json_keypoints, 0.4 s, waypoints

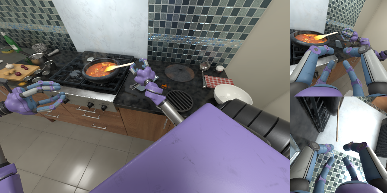R 634 -376 194, 97 -26 1, -11 -35 93, 50, tips 0 -35 179, 34 0 179, 0 34 179, -34 0 179. L 647 111 214, 7 -99 -13, -46 -14 88, 50, tips 0 35 179, 34 0 179, 0 -34 179, -34 0 179. Camera 84 -45 604, 54 -37 -76, -57 -82 0
{"right": {"points": [518.4, -344.3, 192.2, 638.0, -363.4, 161.4, 630.5, -387.7, 226.2], "thumb": [0.0, -34.9, 179.1], "index": [34.3, 0.0, 178.7], "middle": [-0.1, 34.3, 178.7], "ring": [-34.4, 0.0, 178.7]}, "left": {"points": [638.2, 229.8, 228.7, 630.7, 106.1, 244.3, 662.4, 116.1, 183.1], "thumb": [0.0, 35.0, 178.6], "index": [34.3, 0.0, 178.8], "middle": [0.0, -34.2, 178.8], "ring": [-34.2, 0.0, 178.8]}}

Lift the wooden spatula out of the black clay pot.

{"right": {"points": [556.4, -328.3, 195.8, 670.3, -360.5, 155.6, 662.2, -391.0, 218.1], "thumb": [0.0, -35.0, 179.2], "index": [35.0, 0.0, 178.5], "middle": [0.0, 35.1, 178.5], "ring": [-35.1, 0.0, 178.5]}, "left": {"points": [638.6, 229.9, 229.1, 631.1, 106.1, 244.7, 662.8, 116.1, 183.5], "thumb": [0.0, 35.3, 178.8], "index": [34.4, 0.0, 178.4], "middle": [0.0, -34.3, 178.4], "ring": [-34.3, 0.0, 178.4]}}
